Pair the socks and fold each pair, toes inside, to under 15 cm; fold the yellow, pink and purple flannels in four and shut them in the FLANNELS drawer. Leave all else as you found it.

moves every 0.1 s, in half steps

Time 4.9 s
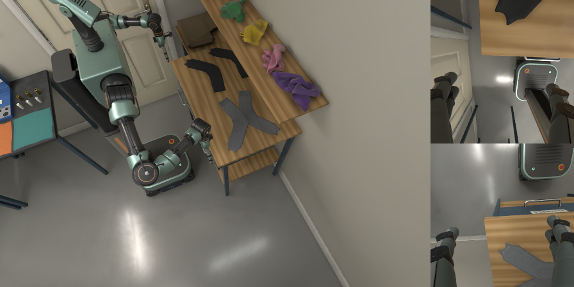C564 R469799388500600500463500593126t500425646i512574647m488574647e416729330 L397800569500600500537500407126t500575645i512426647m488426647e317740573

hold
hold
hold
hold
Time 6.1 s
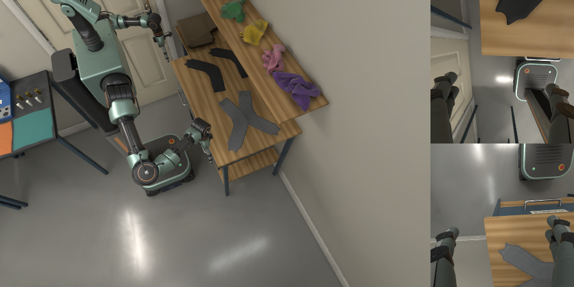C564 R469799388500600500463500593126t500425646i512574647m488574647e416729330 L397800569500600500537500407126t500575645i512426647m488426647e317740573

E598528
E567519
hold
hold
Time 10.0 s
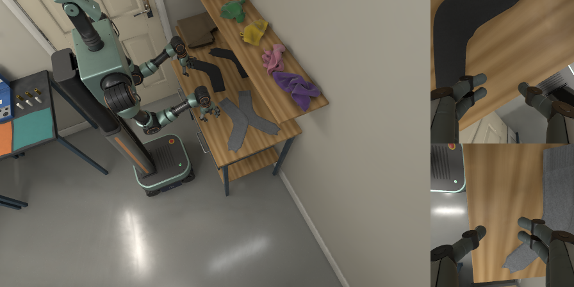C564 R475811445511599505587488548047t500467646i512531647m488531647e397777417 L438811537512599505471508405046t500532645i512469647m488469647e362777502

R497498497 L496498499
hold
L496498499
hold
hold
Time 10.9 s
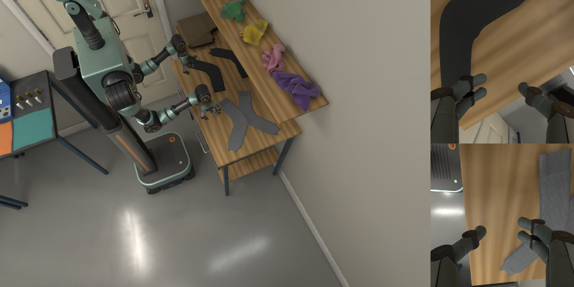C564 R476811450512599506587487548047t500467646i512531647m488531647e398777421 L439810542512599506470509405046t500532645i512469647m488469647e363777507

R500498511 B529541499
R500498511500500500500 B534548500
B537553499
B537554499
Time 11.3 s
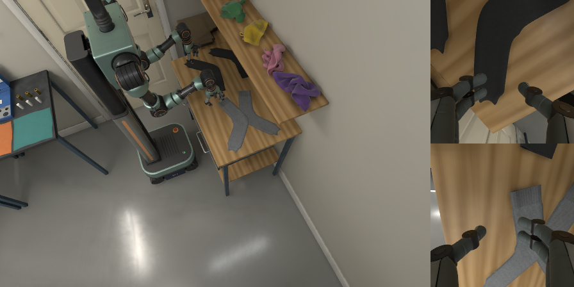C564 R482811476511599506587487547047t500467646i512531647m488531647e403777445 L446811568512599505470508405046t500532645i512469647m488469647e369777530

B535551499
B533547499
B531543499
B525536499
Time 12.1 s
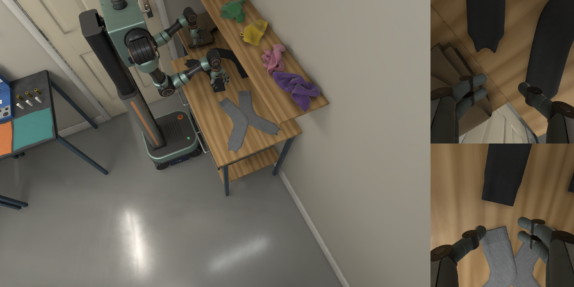C564 R489811506511599505587487547047t500467646i512531647m488531647e411777478 L453811598512599505470508405046t500532645i512469647m488469647e376777563

hold
hold
hold
hold
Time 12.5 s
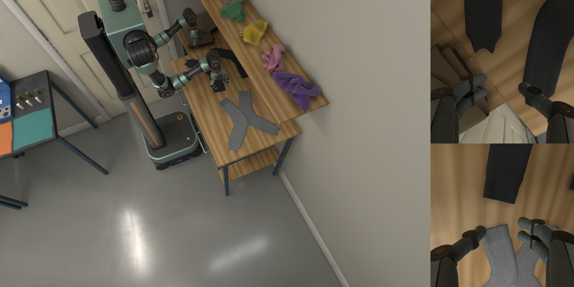C564 R489811505511599506587487547047t500467646i512531647m488531647e411777477 L453811597512599505470508405046t500532645i512469647m488469647e377777563

hold
R497498497
hold
hold
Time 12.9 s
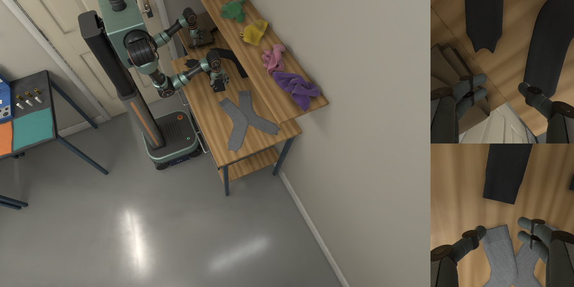C564 R489811505512599506587487547047t500467646i512531647m488531647e411777477 L453811597512599505470508405046t500532645i512469647m488469647e377777563

hold
R499506502e502508501 L499506502e502508501
R498520499e502522501 L498522499e502522501
R498538499e500536500 L498538499e500536500
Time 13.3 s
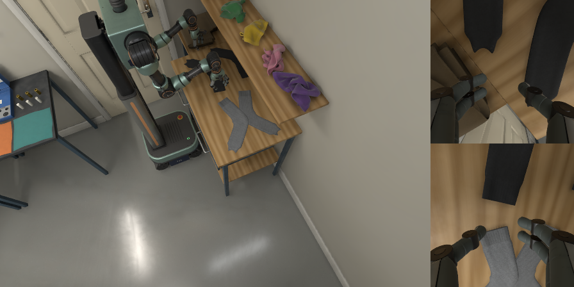C564 R489814505511599505587487547047t500467646i512531647m488531647e411779477 L453814597512599505470508405046t500532645i512469647m488469647e376779563

R498548499e501542498 L498546499e499542502
R498552499e499544497 L498550499e497544501
R498542499e501542498 L498544499e500542500
R498534499e502542501 L498534499e504542501
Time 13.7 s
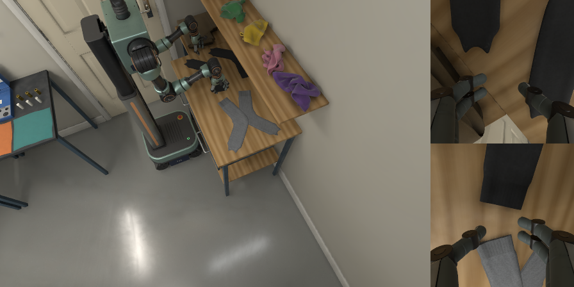C564 R489825505511599505587487547047t500467646i512531647m488531647e410788477 L453825597512599505470508405046t500532645i512469647m488469647e376788563

R498516499e505532504 L498516499e506532500
L498504499
hold
hold
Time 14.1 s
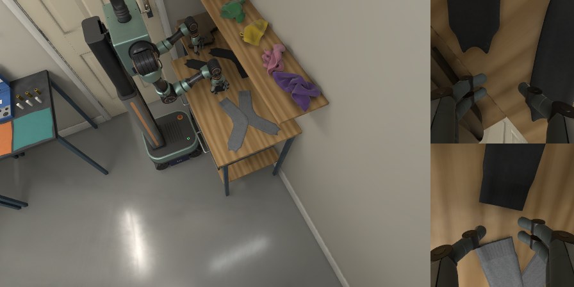C564 R489826505512599506587487547047t500467646i512531647m488531647e411792477 L453826597512599505470508405046t500532645i512469647m488469647e377792563

hold
R525502514500502500500t500502500i500498500m500498500 L510502506499500502500t500499500i500502500m500502500
R550504530499504502500t500503500 L523504513499502504500t500498500
R564504540499504502500t500510498i500493499m500493499 L534504513498502506500t500490498i500508498m500508498
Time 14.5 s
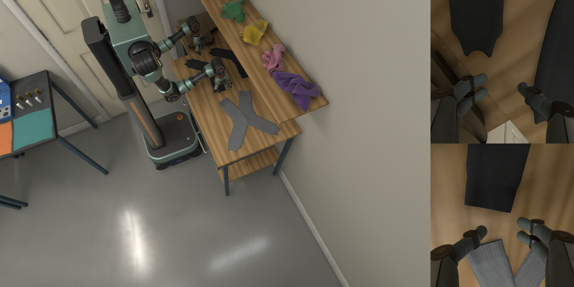C564 R496827509511599505588488546043t500469646i512529647m488529647e416791479 L456826599510599504469507405043t500531645i512471647m488471647e379792565

R561504541499504502500t500503500i500498500m500498500 L536504508498502506500t500498500i500502500m500502500
R557502540500504500500t500509498i500493499m500493499 L533504502499502504500t500492499i500507499m500507499
R555502541500504500500t500497501i500502501m500502501 L530502501499504504500t500502501i500498501m500498501
R554502549500506500500 L532502502499504504500
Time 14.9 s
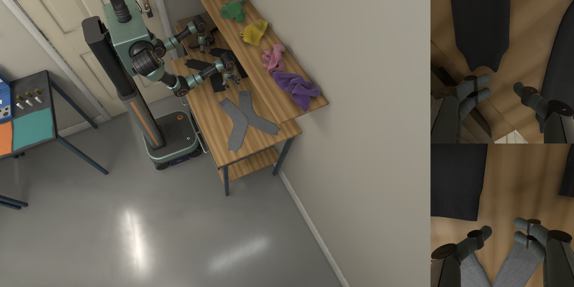C564 R509828518510599504590490543034t500474645i512526647m488526647e429787485 L463828599506600503467505406034t500526645i512475646m488475646e387790569

R551502561 L533504502499502504500t500504501
R546504574500504500500i500501500m500501500 L535506503499502504500
R543504581500504500500 L534504500499502504500
R544502580502506501500 L535502499499502504500
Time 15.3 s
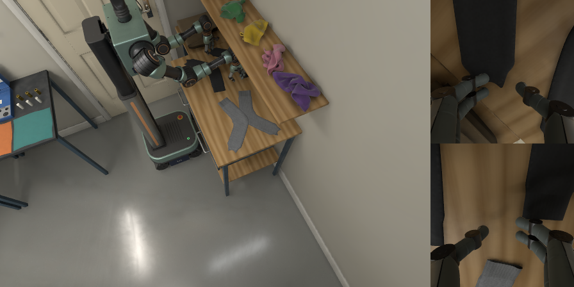C564 R519829534509600503591491540039t500471646i512528647m488528647e442777494 L471829600503600501465502406039t500529646i512472647m488472647e395787571

R544504569 L534502496499502504500
R540502552500504500500 L529502496499502504500
R535502542 L525502497
R532502534500502500500 L520502497499502502500
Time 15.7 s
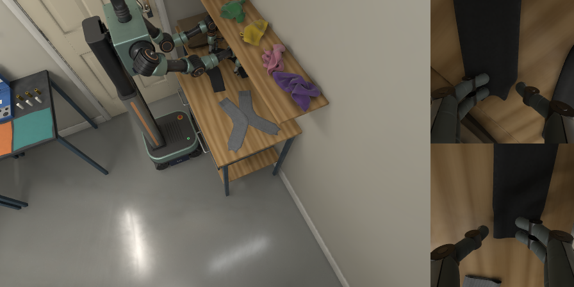C564 R528830546508600503592491538039t500471646i512528647m488528647e454763501 L477830599500600501464501407039t500529646i512472647m488472647e402783573

R520500521502502501500 L512500496
hold
hold
R494496498
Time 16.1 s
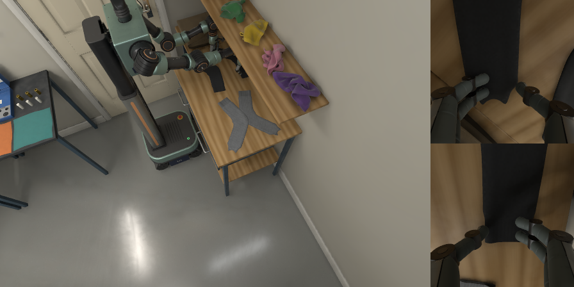C564 R530830547508600503593491537039t500471646i512528647m488528647e460756502 L479830599500600500464500407039t500529646i512472647m488472647e403782574

L498498499
hold
R496498499
hold
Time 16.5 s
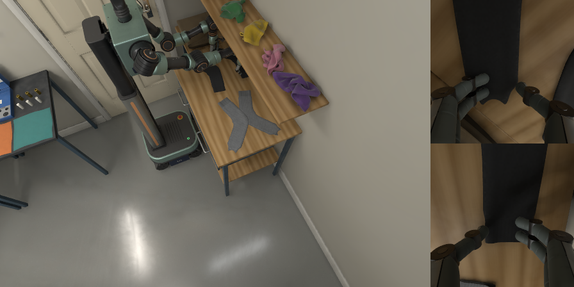C564 R530830547508600503593491537039t500471646i512528647m488528647e460756502 L479830599500600500464500407039t500529646i512472647m488472647e403782574

R494496498
hold
hold
hold
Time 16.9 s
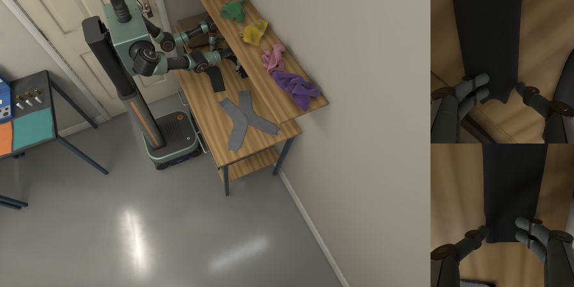C564 R530830548508600503593491537039t500471646i512528647m488528647e459757502 L479830599500600500464500407039t500529646i512472647m488472647e403782574

R494504498 L496506499501500498500
R493512497 L495512496500500496500
R491516496 L495516496500500496500
R493512495 L495514496501500496500
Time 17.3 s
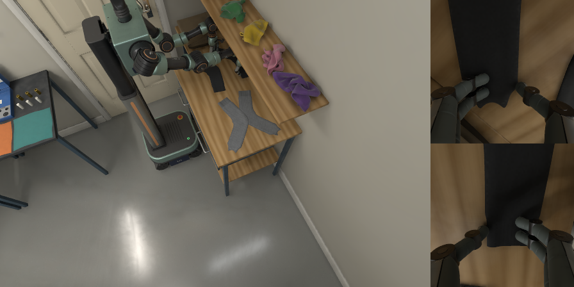C564 R529833547508600503593491537039t500471646i512528647m488528647e459757502 L478833599502600500464501407039t500529646i512472647m488472647e402783573

R495506496 L496508499
hold
R497504497
hold
Rt500503501i500495500m500495500 Lt500496500i500504500m500504500
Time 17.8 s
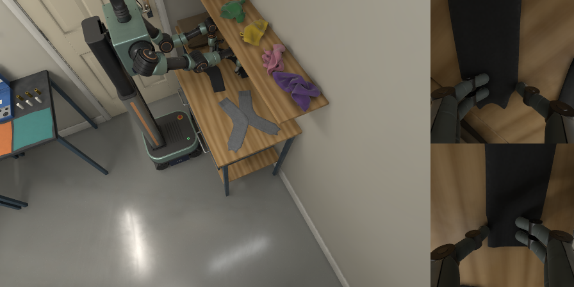C564 R529833547508600503593492537038t500472645i512527647m488527647e459757502 L478833599503600501464502407039t500529646i512472647m488472646e401784573

Rt500504501 Lt500495500i500505500m500505500
Rt500504500i500494500m500494500 Lt500495500i500505500
Rt500506500i500494500m500494500 Lt500495500i500505500m500505500
Ri500494500m500494500 Lt500495500i500505500m500504500
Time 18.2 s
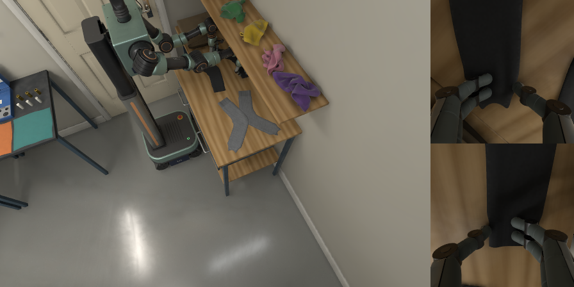C564 R528833547507600503593492537027t500476646i512520647m488520647e459757502 L478833599503600501464502407028t500523646i512478647m488478646e401784573

Rt500505500i500494500m500494500 Lt500495500i500505500m500504500
Rt500506500i500494500m500494500 Lt500495500i500505500m500504500
Ri500494500m500494500 Lt500495500i500505500m500504500
Rt500506500i500494500m500494500 Lt500495500i500505500m500504501
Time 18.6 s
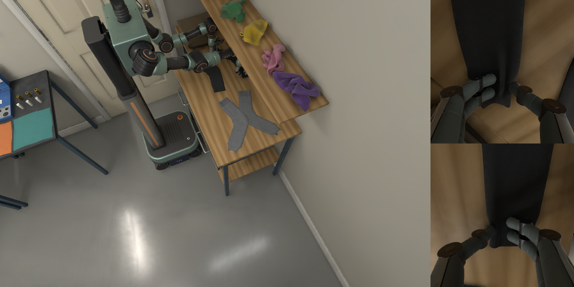C564 R528833547508600503593492537016t500481646i512514647m488514647e459757502 L478833599503600501464502407018t500518646i512483647m488482646e401784573

Rt500506500i500494500m500494500 Lt500495500i500505500m500504501
Rt500506500i500494500m500494500 Lt500495500i500505500m500504500
Rt500506500i500494500m500494500 Lt500495500i500505500m500505500
Rt500505500i500494500m500494500 L497504497t500495500i500505500m500505500
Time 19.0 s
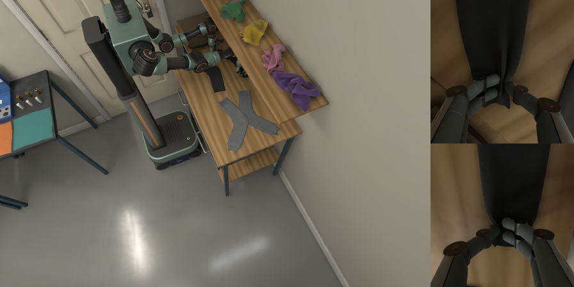C564 R529833547508600503593491537002t500488646i512507647m488507647e459757502 L478833599503600501464502407007t500512646i512489647m488487646e401784573

Rt500505500i500493500m500494500 Lt500494500i500505500m500504500
Rt500506499i500494499m500494499 Lt500494500i500505500m500504500
Rt500506500i500495499m500495499 Lt500494500i500505500m500504500
Rt500506499 Lt500494499i500506499m500504500
Rt500509495i500491496m500491496 Lt500493499i500506499m500505500
Rt500518490i500484492m500484492 Lt500497499i500502499m500505500
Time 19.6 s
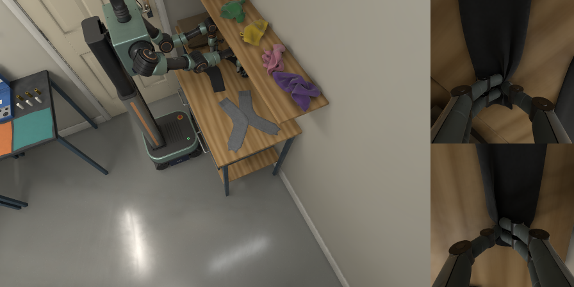C564 R529833547508600504593491537000t500492646i512503648m488504648e459757502 L478833599503600501464502407000t500507647i512492648m488491647e401784573

Rt500524486i500479489m500479489 Lm500506500
Lt500495498i500504499m500503499
Lt500487494i500510496m500508496
Lt500479489i500516493m500514493
Lt500474485i500520490m500518491
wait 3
R491492496501500498500 L494494500498500499500
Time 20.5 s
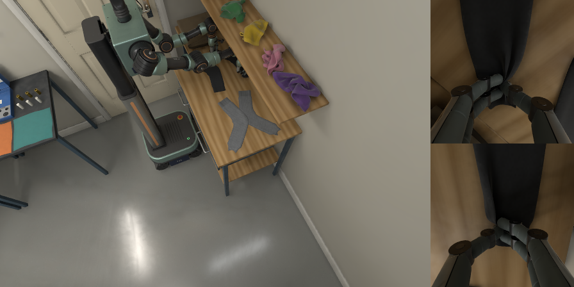C564 R529833547508600503593491537000t500493645i512501647m488503647e459757502 L478833599503600501464502407000t500506646i512493647m488494646e401784573

R487480495 L489482500497500497500
R487470495501500496500 L489472500497500497500
R487466495502500494500 L489466500497500497500
R486468497502500494500 L489466502
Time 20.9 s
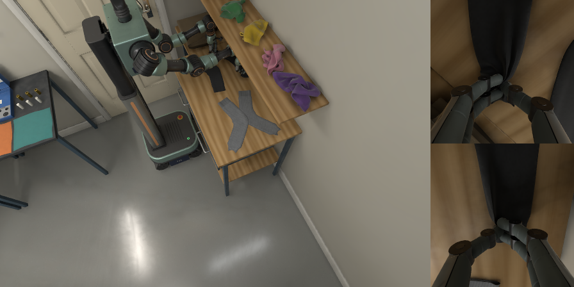C564 R527828547511599505592488537000t500493645i512501647m488503647e453765501 L477828599506600499464501407000t500506646i512493647m488494646e399785573

R488472497501500496500 L489470502498500499500
R493482497 L494482500498500499500
R496494499
hold
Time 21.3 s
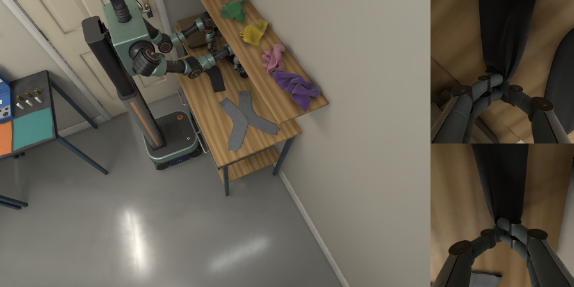C564 R525825546512599505592487537000t500493645i512501647m488503647e450767502 L475825599506600498464500407000t500506646i512493647m488494646e399785573

hold
hold
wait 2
B498500500
B488498500
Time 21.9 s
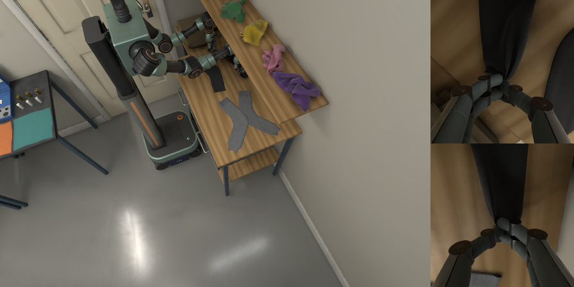C564 R525825546512599505592487537000t500493645i512501647m488503647e450767502 L475825599506600498464500407000t500506646i512493647m488494646e399785573

B474495500
R491492494501500498500 L493494495501500498500 B459493501
B448491501
B441490501
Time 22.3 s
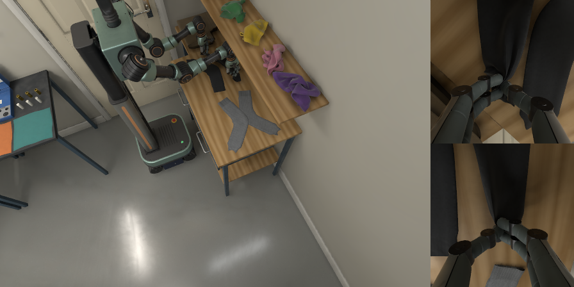C564 R509824537513599505592486537000t500493645i512501647m488503647e435768494 L459825590507600498464500407000t500506646i512493647m488494646e385785565

B442489501
B447490501
R506504500 B456492500
B468495500
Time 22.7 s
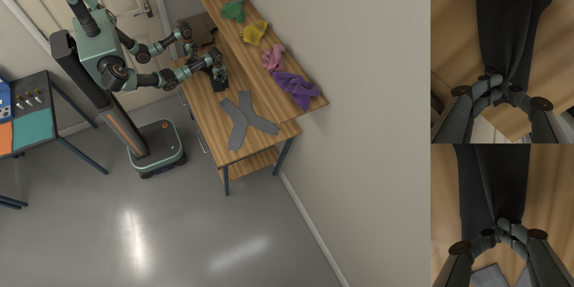C564 R490824525513599505592486537000t500493645i512501647m488503647e417767481 L440824578507600498464501407000t500506646i512493647m488494646e365785553

B484498500
hold
hold
hold
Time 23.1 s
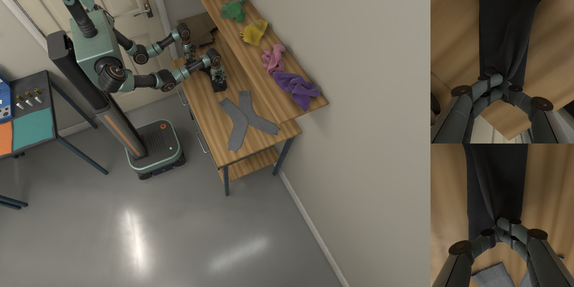C564 R489825525513599505592486537000t500493645i512501647m488503647e413767479 L439825578506600498464500407000t500506646i512493647m488494646e362785551

hold
hold
hold
hold
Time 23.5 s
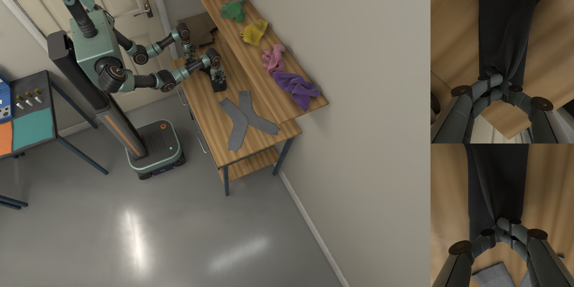C564 R488824524513599505592486537000t500493645i512501647m488503647e413767480 L438824577507600498464501407000t500506646i512493647m488494646e362785551

hold
hold
hold
hold
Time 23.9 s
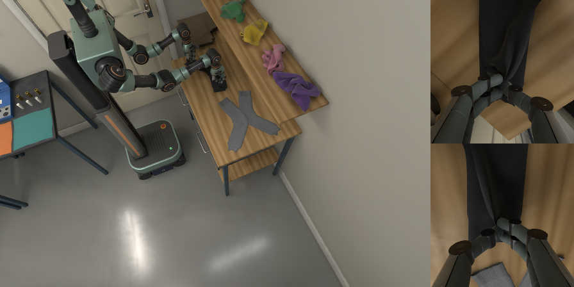C564 R489824524513599505592486537000t500493645i512501647m488503647e413767479 L438825577506600498464500407000t500506646i512493647m488494646e362785551

R487502495503502503500 L489504500498502499500
R480508492506504507500 L483512500496504500500
R476514490506504507500 L480516501493506502500
R477514489506504507500 L482514502496506500500
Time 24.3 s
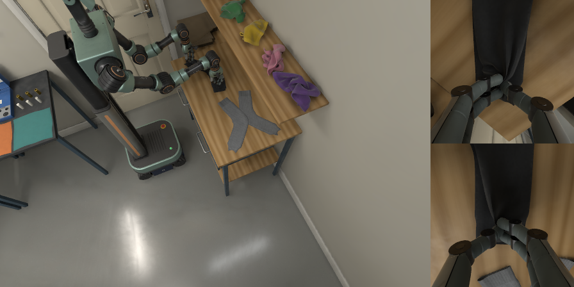C564 R485827523509599509593489534000t500493645i512501647m488503647e411770478 L435827577506600494461497408000t500506646i512493647m488494646e359786552

R478514489505504509500 L487514495497504501500
R482516486505504509500 L492514488497504501500
R484516485503502508500 L496516483
R487516484503502508500 L498514484499502502500
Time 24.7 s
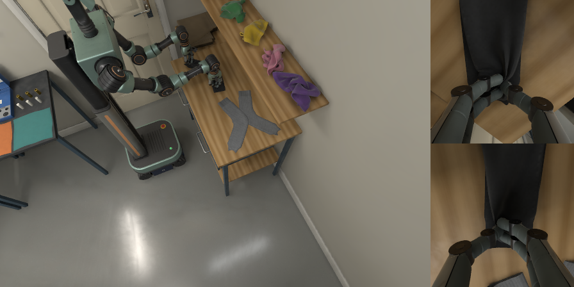C564 R481830521503599511595493532000t500493645i512501647m488503647e410772475 L434831575505600493459495409000t500506646i512493647m488494646e358787552

R491508490 L498508488
R495502496
hold
hold
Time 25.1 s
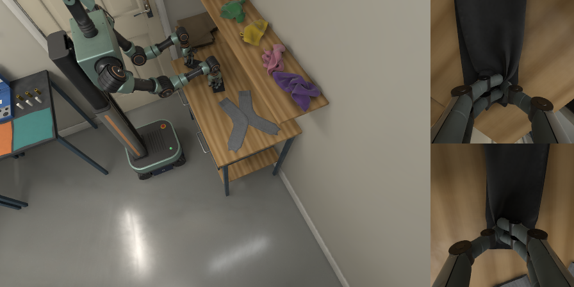C564 R481831520502599512595494531000t500493645i512501647m488503647e410773474 L434832574504600493459495409000t500506646i512493647m488494646e358787551

hold
hold
R501498498
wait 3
Rt500518490i500486492m500484492 Lt500479488i500516492m500513493
Rt500502496i500503497m500501497 Lt500496495i500501497m500499498
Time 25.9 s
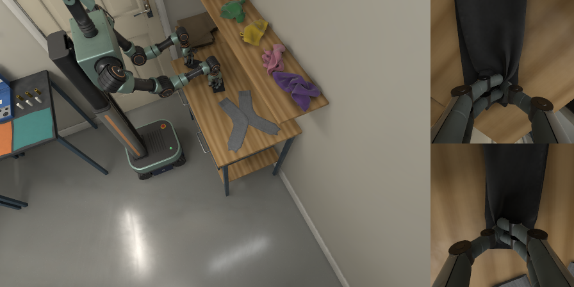C564 R481831520502599512595494531000t500493645i512501647m488503647e410773474 L434832574504600493459495409000t500506646i512493647m488494646e358787551

Rt500484500i500519500m500519499 Lt500516499i500485499m500483500
Rt500479501i500525501m500525500 Lt500523500i500482500m500478501
Rt500477502i500525501m500524501 Lt500524500i500479500m500480501
Rt500488500i500514500m500513500 Lt500513500i500488500m500489500
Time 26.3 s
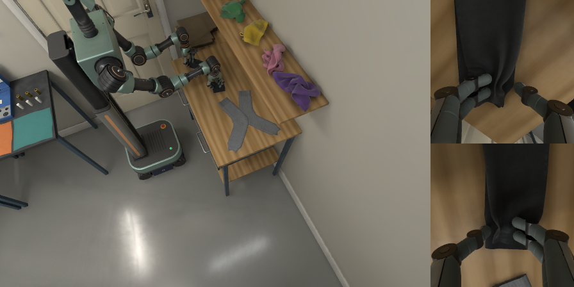C564 R481831520502599512595494531037t500472646i512526647m488526647e410773474 L434832574504600493459495409037t500528645i512474646m488474646e358787551

Rm500505500 Lt500504500m500496500
Li500499500
hold
Rt500501500
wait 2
R500476494496494499500 L499474502503508499500
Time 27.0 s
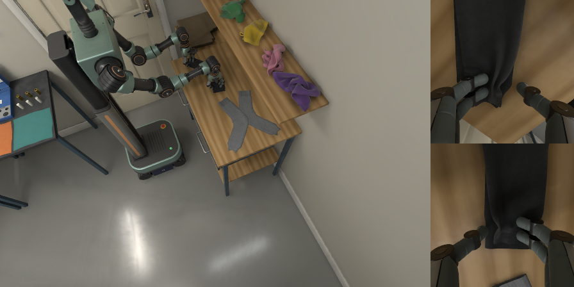C564 R481831520502599512595494532042t500470645i512529647m488529647e410773474 L434831574504600493459495409041t500530646i512471646m488471646e358787551

R504458489493488497500 L503454503505516498500
R504464489493484497500 L509460504505524498500
R501486487496482499500 L514484501503530499500
R501498487497482501500 L518498503502532501500
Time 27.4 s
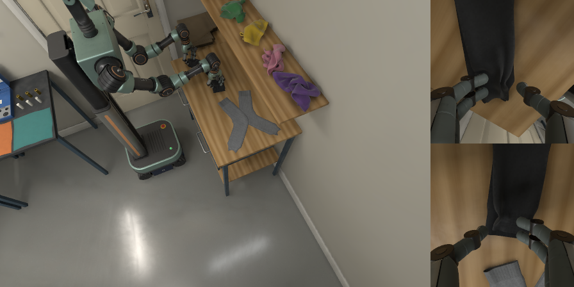C564 R482826517502600508590494543041t500470645i512529647m488529647e411772475 L437825575505600495442499418041t500530646i512471646m488471646e361786551

R503500486497482501500 L520500504502532501500
R503498488496482500500 L518500503503532499500
R501498487496482499500 L518498503503532499500
R499498487498482499500 L516498502503532499500
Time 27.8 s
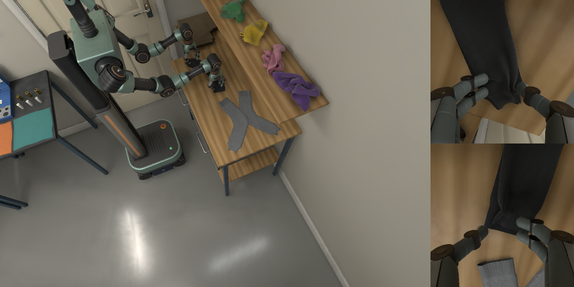C564 R483826515501600506584496555041t500470645i512529647m488529647e412772474 L441826576503600496425500434041t500530646i512471646m488471646e365783552

R499498487498482499500 L518498503501530498500
R501498487497482501500 L518500503501530498500
R503500488497484501500 L517498505503530499500
R503498488498482499500 L517498505503532499500
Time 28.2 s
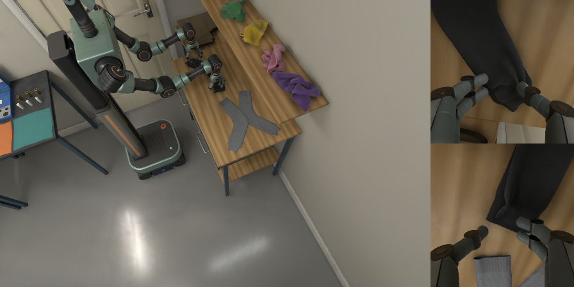C564 R484826512500600504576497565041t500470645i512529647m488529647e413772473 L445826577503600496412501453041t500530646i512471646m488471646e368781554

R501498487498482499500 L520498504503532499500
R501498487496482499500 L518498503503532499500
R501498487496482500500 L518498503503532499500
R501498487497482501500 L518498503503532499500
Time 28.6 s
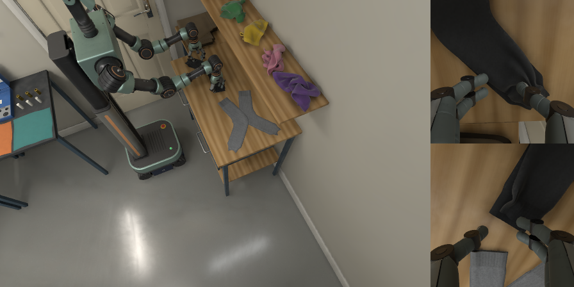C564 R484826510500600502567499575041t500470645i512529647m488529647e413772472 L449826578503600497403502475041t500530646i512471646m488471646e372778555

R501498487498482499500 L517500505503530499500
R501498487498482499500 L517498505501530498500
R500498489498484499500 L516498504501528498500
R500498494498490499500 L510498502501518498500
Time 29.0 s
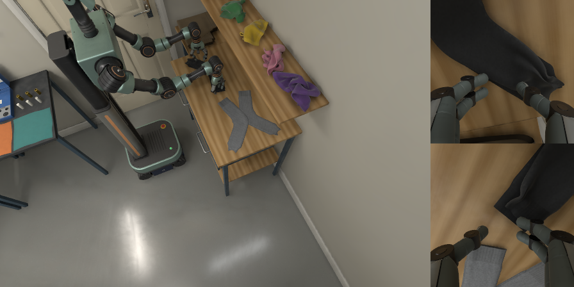C564 R485826508500600501557499582041t500470645i512529647m488529647e413772471 L453826579503600498400503496041t500530646i512471646m488471646e375776556

hold
hold
L496496499500500500500
hold
hold
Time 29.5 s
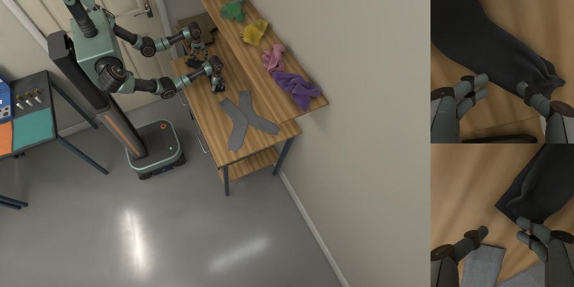C564 R485826508500600500556500583041t500470645i512529647m488529647e413772471 L453826579503600497400503497041t500530646i512471646m488471646e376775557

B502496500
B506488500
B510478500
L505500493502500501500 B514470500
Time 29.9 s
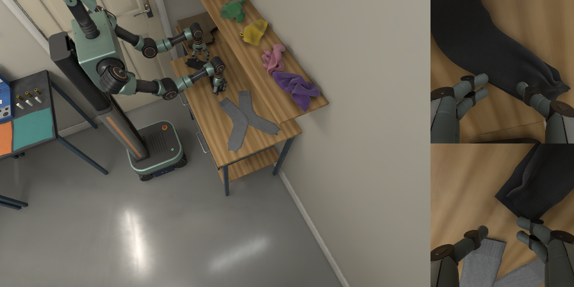C564 R489826504501600500556500583041t500470645i512529647m488529647e417772468 L458826575503600497400503497041t500530646i512471646m488471646e379775553

B518462500
B521455501
L498496499 B524448501
B526444500
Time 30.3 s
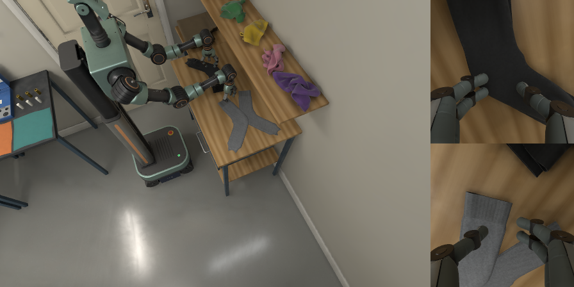C564 R506826488500600500556500583041t500470645i512529647m488529647e432772454 L474826560503600498400503497041t500530646i512471646m488471646e394775539

B528441500
B530438501
B530437501
B531435500
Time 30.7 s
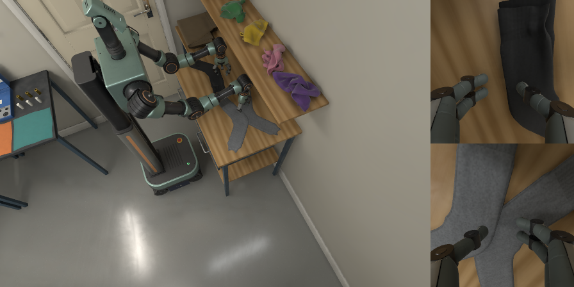C564 R527826469500600500556500583041t500470645i512529647m488529647e453772435 L495826540503600498400503497041t500530646i512471646m488471646e415775520

B530436500
B528440500
B526444500
B525448501
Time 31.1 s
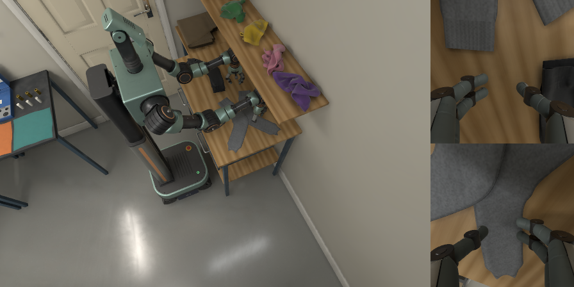C564 R547826449500600500556500583041t500470645i512529647m488529647e473772415 L516826521503600498400503497041t500530646i512471646m488471646e436775500

B522454501
B519460500
B514469500
B511478500
